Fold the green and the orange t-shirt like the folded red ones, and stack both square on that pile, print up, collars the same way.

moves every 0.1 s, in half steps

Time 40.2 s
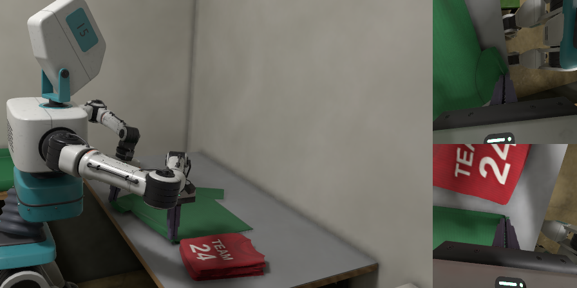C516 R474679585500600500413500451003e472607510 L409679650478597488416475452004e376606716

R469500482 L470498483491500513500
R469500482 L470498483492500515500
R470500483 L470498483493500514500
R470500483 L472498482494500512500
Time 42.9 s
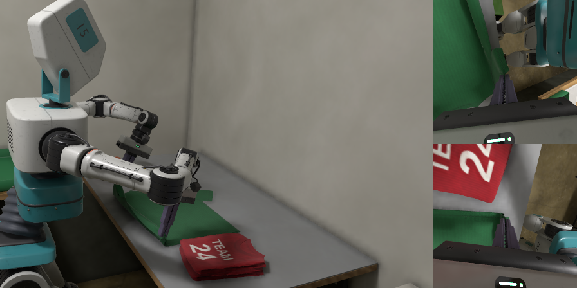C516 R467675581475596486416471453003e475606516 L415659653462590479422456456004e381600714

R510498506493500512500 L536486520499500503500
R509498505494500512500 L537488522499500503500
R510498506494500512500 L536492520499500503500e519492489
R510498506494500512500 L534496519499500503500e519492489
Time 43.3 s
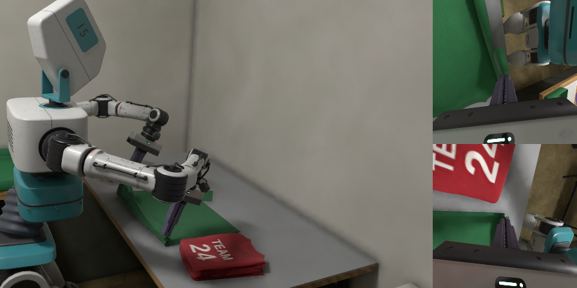C516 R470675582466592481420461455003e476607521 L423656658460589478423454456004e385598711

R509498505494500510500 L530498517e515496489
L519498511e508498494
hold
hold
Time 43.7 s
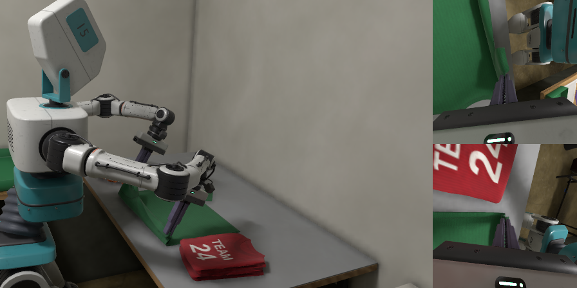C516 R471674583462590479421457456003e477608525 L427656660459588477423453456004e388598710

hold
L500502500498500501500
hold
R500500500
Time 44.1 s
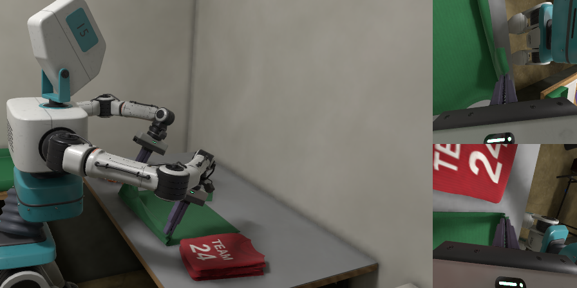C516 R471674583462590479421457456003e477607524 L427656660459588477423453456004e388598710

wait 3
L499500498
R496500497 L496500497 B502500500
R493500495 L491500495 B504500500
R490500494 L488500494 B507500500
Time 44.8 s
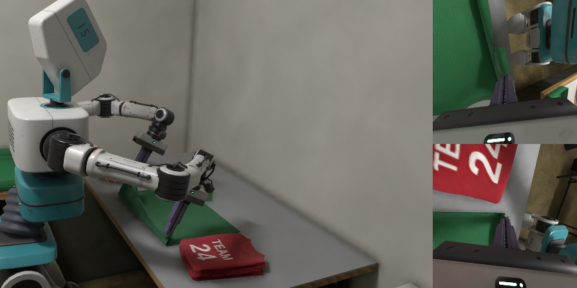C516 R471674583462590479421457456003e478607524 L427656660459588477423453456004e388598710

R485500492 L485500492 B509500500
R482500491 L482500491 B510500500
R479500488 L479500488 B512500500
R476500487 L476500487 B514500500
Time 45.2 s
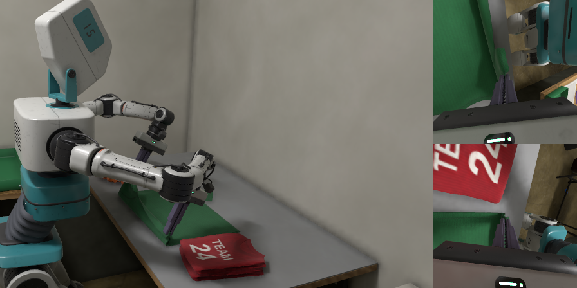C516 R471674582463590479421457456003e481608523 L427656660459588477423453456004e390598714

R476500487 L475500485 B515500500
R473500486 L475500485 B515500500
R473500484 L473498486 B515500500
R473500484 L473500486 B515500500
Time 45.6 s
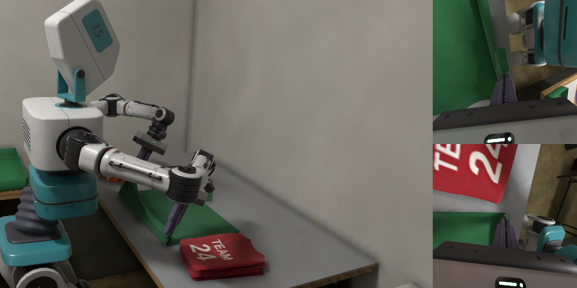C516 R471674583463590479421457456003e485608523 L427656660459588477423453456004e393599719

R475500485499500503500 L473500486 B515500500
R476500487 L476500487 B514500500
R479500488 L479500488e494496505 B512500500
R481500489 L481500489e496492500 B510500500
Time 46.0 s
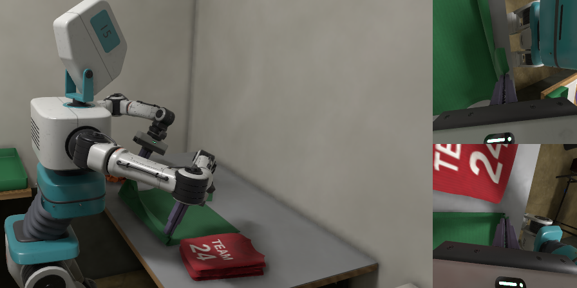C516 R471674583462590479422456456003e489608522 L427656660459588477423453456004e396599723

R484500490 L484498490 B509500500
R488500494 L488500493 B507500500
R492500497 L492500497 B505500500
L495500498
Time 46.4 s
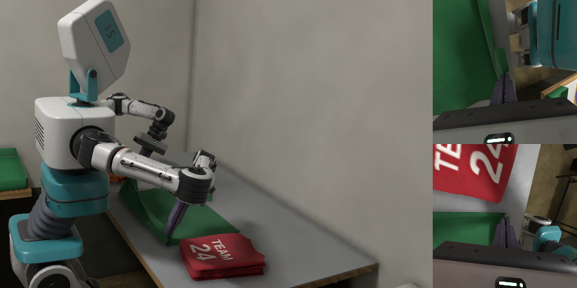C516 R471675583462590479422456456003e491608522 L427656660459588477423453456004e398598725

hold
R499500498
hold
hold
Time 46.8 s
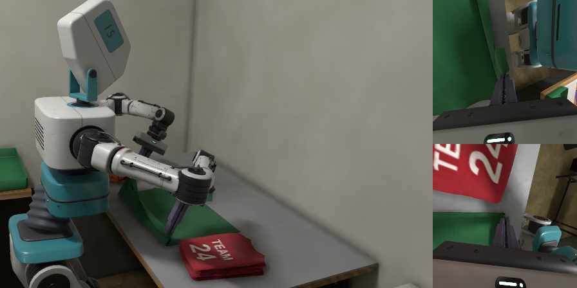C516 R471675583462590479422456456003e491608522 L427656660459588477423453456004e398598725

L503500501
R503500501497500504500 L512502507499500503500
R506500504496500506500 L522504514496500506500
R507502505495500509500 L527506516495500507500
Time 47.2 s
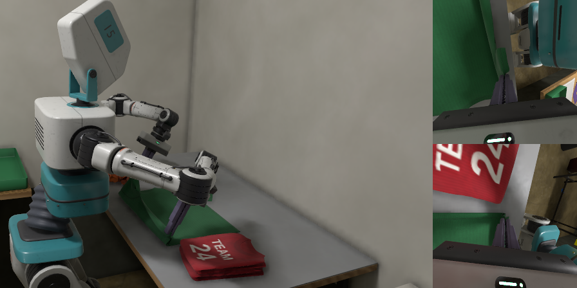C516 R472675583459588477423453457003e492608524 L430657662457587475425450457004e399599724

R506502504495500509500 L530508517496500506500
R506502504495500509500 L533510518496500506500
R507504505495500509500 L533512518497500508500
R507504505494500510500 L533514518497500508500
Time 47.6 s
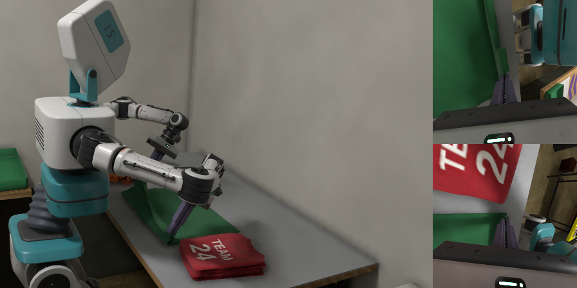C516 R473675584453584474427446459003e493610527 L437659666452583473428444459004e404601722

R508502503494500510500 L531516518495500509500
R506504504494500510500 L530518517495500507500e526500481
R506504504494500510500 L527520516495500507500e528490480
R506504504494500510500 L527520516496500506500e527498478
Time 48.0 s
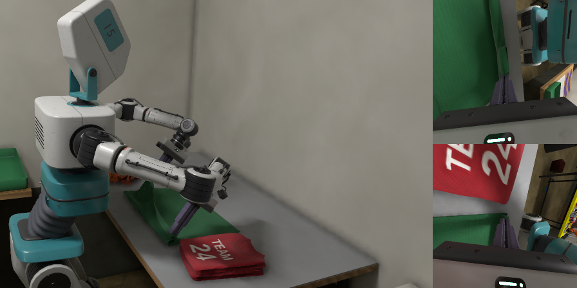C516 R475676585447579470431439462003e494611532 L444663670447579469431438461004e409602717

R505506502494500512500 L527522516497500508500e526512476
R505506502495498509500e508498521 L525526515496500506500e526516475
R505506502495498509500 L521530512496500506500
R506504504495500509500e506490522 L521530512496500506500
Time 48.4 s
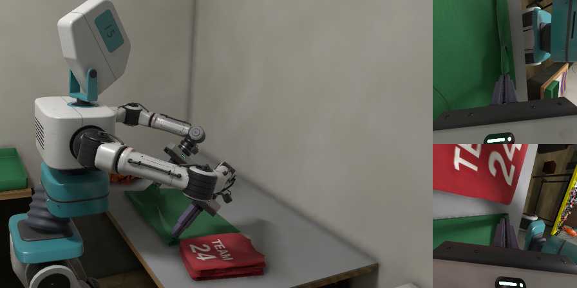C516 R476677586441574467436433463003e495611537 L449669673442575467435434463004e415605712

R504508503495500509500 L519534511497500508500
R504506503495500507500e504498522 L518532509496500506500
R503506501495500507500 L515532508498502505500
R504506503496500506500 L512532507498500505500
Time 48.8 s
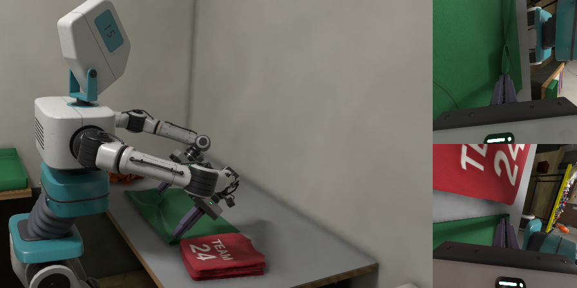C516 R477679586437569464440428466003e496611541 L453676675438571465438429465004e421610705

R503506501496500506500 L512530506498500505500
R502504499498500505500 L506518504
R500502500
hold
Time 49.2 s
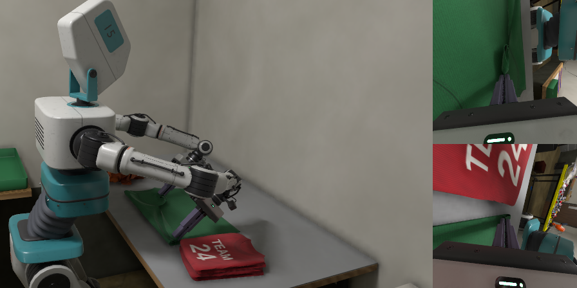C516 R477679586435567464442426467003e496612543 L454679675437569465440428466004e423613700

hold
hold
hold
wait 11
R505500502e503488505 L506500504501500497500
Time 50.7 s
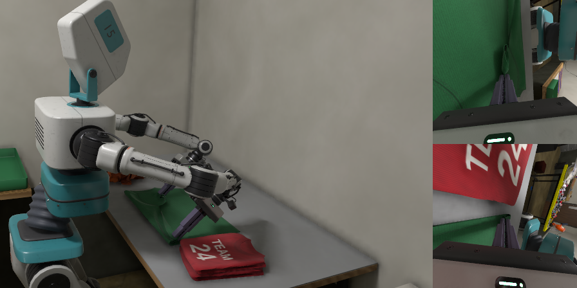C516 R477679586435567464442426467003e496612543 L454679675438570465439428466004e423613701

R511502504e504484513 L512502507504500494500
R512502507e503488516 L516502510505500491500
R512502507e502490514 L515502508503500492500
R509500505499500498500 L509502505
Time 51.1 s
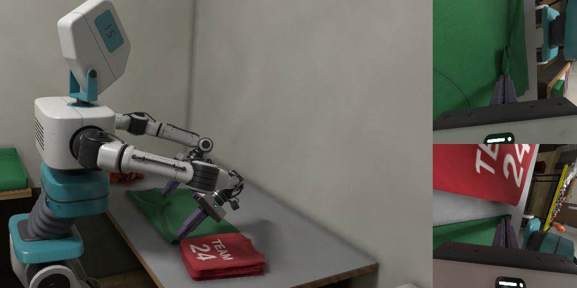C516 R480680588435567464442426467003e497610546 L457680677442574467435433464004e423612701

hold
hold
hold
hold
R495496498500500500510 L496496497502500499510
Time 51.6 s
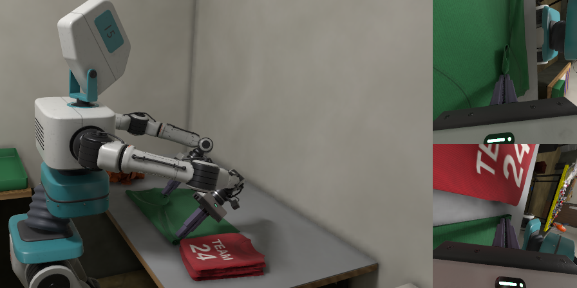C516 R480680588436567463441426467003e497609547 L457680677442574467435433464004e423612701

R492492497500500500520 L493494495502500499520
R494490496 L491492495
R494492496499500503531 L491492495500500500520
R492492497 L491492495
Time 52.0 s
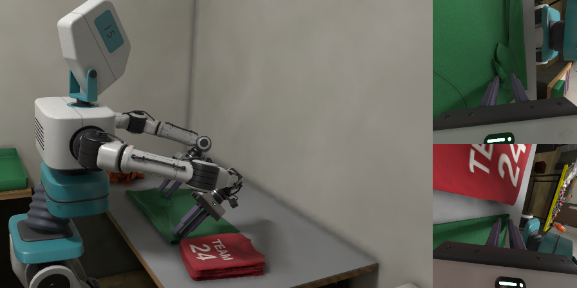C516 R478678587435567463442426467031e497608545 L456678676442575468435434463034e421611704

R491490495500500500515 L491492495500500500512
R493490495500500500500 L490492494
R494494496 L491492495
R496496497 L495496498
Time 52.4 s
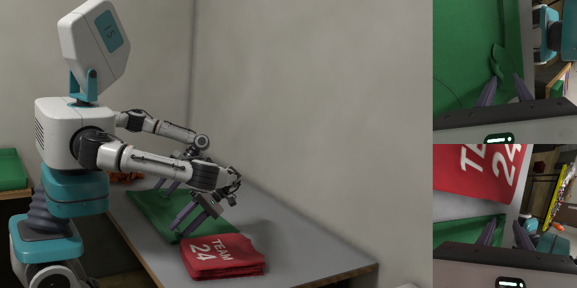C516 R477676586435567463442426467046e497608543 L454676675442575468435434463046e420610706

hold
hold
hold
hold
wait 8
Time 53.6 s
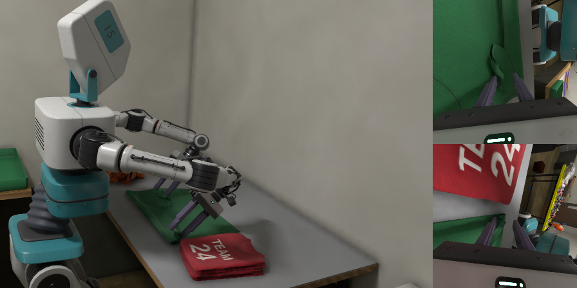C516 R477676586435567463442425467046e497608543 L453676675442575468435434463046e419610707

R510498506 L509496505501500497500
R521498512500500500503 L518494509504500494503
R527496516e503488525 L523492511505500491500e505480497
R527496516502500499504e504478527 L523492511506500490504
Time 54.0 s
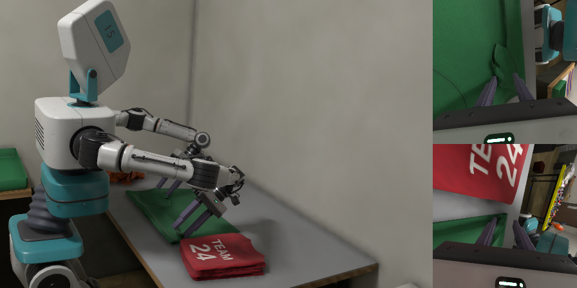C516 R480675588435566463442425467046e497607547 L457675677445578469432437462049e420608706

R527494516504500494500e503480521 L521488512506500488500
R527492516506500488500 L519486513506500488500
R527490516508500485500 L519484513507500488500
R527486516510500484500 L519482511507500488500
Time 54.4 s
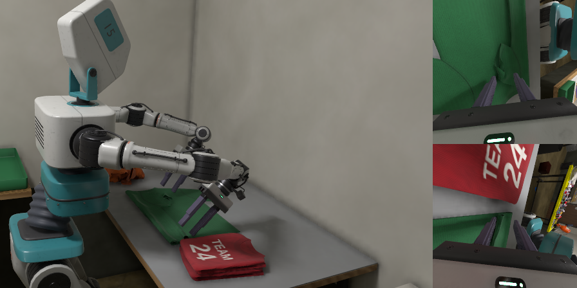C516 R486674592440572466437431464050e498603549 L461672679452584473427445459050e420603707

R527480514509500482500 L519476513507500488500
R525476515509500482500 L518476514507500488500
R525472515509500482500 L515476513507500488500
R524470513509500482500 L512474512506500488500
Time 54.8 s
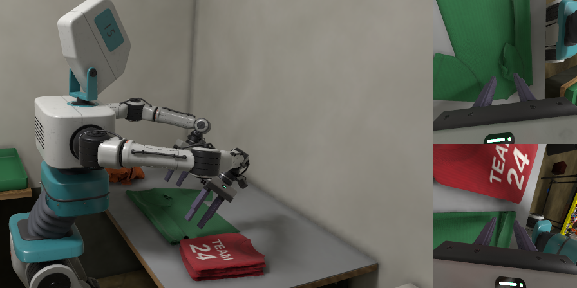C516 R492668595450582472429443460050e498598546 L465667682460589478422455456050e418599710

R520468508510500484500 L511472510506500488500
R515466508508500485500 L511472510506500490500
R515468508507500486500e496470487 L509472509505500491500
R512472507507500488500 L505474506505500491500
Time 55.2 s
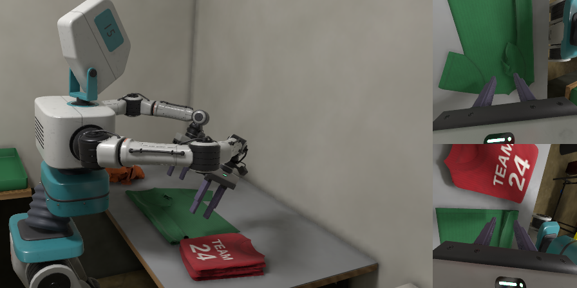C516 R496662597461589477422455456050e497592542 L467661684468593482419463454050e416595712

R506480504 L502486504
hold
hold
hold
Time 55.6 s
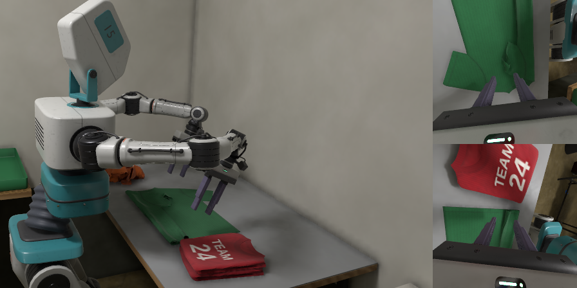C516 R497659597463591479421458455050e497590541 L468659685470594483418465454050e415594713

R480504492501500497494 L484502485500500500494
R463508482503500496488 L469504473501500497488
R457508479505500496500 L464506466e475492521
R458510478502500495481 L467510467501500497485e481492516
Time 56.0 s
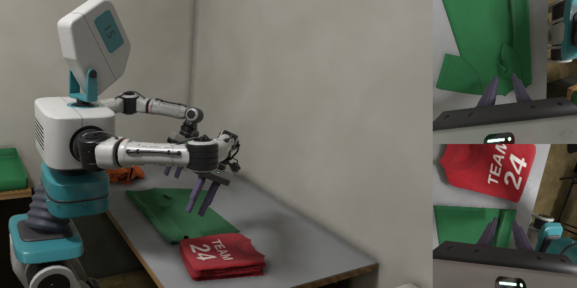C516 R490660594465592481420461455038e496591535 L462660680471594484418467454038e411593716

R459514480502500495500 L467514469501500497500e481502516
R460518481505500496492 L468516471501500497492
R462520481505500496500 L470518470501500497500
R466522481502502495493 L474522473501500497492
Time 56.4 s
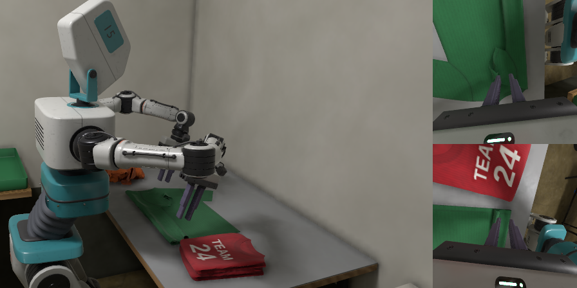C516 R483663590469594483419465454023e494592527 L456663674473595485417469453024e408594719

R471524485502502495500 L478526477501500497500
R477526489504500494493 L482528482501500497493
R482528491504500494500 L487528486501500497500
R488532493504500494500 L491530491501500497500
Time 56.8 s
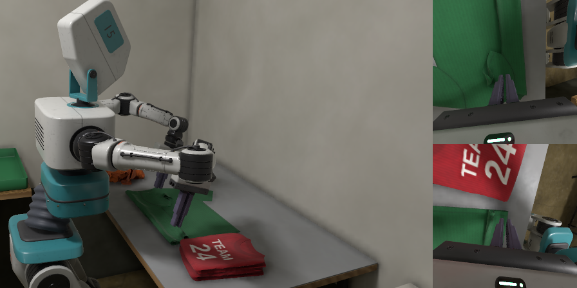C516 R476670587474596486417471453008e492594523 L451669669476596486416472453007e406597720

R494536496504500494500e497506495 L496536495501500497500
R500538500 L502542499501500497500
R504538503 L505542502
R506534504500500500503 L510536506502500499503
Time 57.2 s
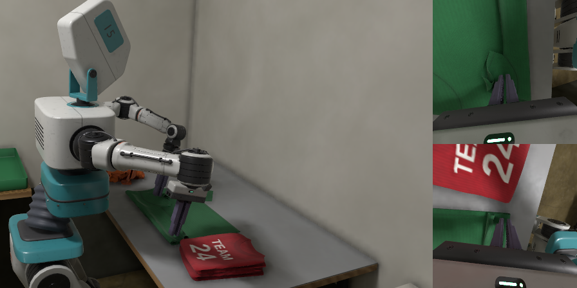C516 R476678587477596487416474453008e492596522 L451678668477596487416473453007e406601720

R510522506501500497503 L516524510501500497503
R515512508503500496503 L520512510501500497503
R521506512503500496497 L525504515501500497503
R527504514 L530502517501500497497e510492493
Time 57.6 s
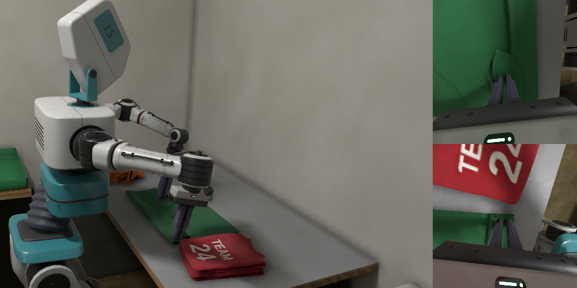C516 R479681589479597488415476453011e493598524 L456681671478597488416475453010e408602719

R533504518501500497496 L535502519503500496500
R536502520e508496521 L539500521
R537502522501500497500e508492521 L540502523501500497500
R540502523503500496500 L542502522501500497500
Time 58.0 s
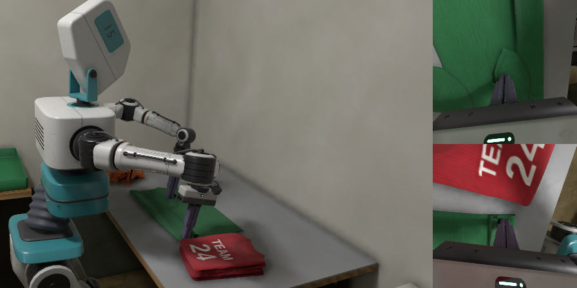C516 R486682593480597489415477453001e494597528 L464682675480597489415477452004e411601716

R541502520 L543502524
R538502519501500497500 L539500521501500497500
R524502513 L524500513
R507500505501500497497 L509500505
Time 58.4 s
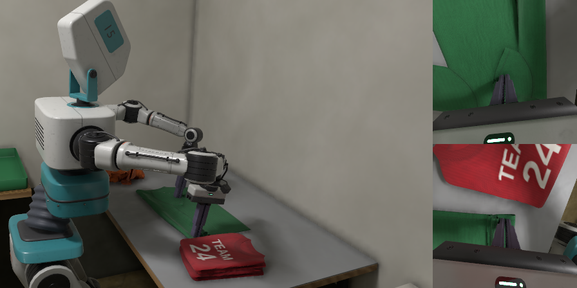C516 R494682597481598489415479452005e495598532 L471682680481598489415478452004e415602713

hold
R500502500500500500500
R500502500500500500506
hold
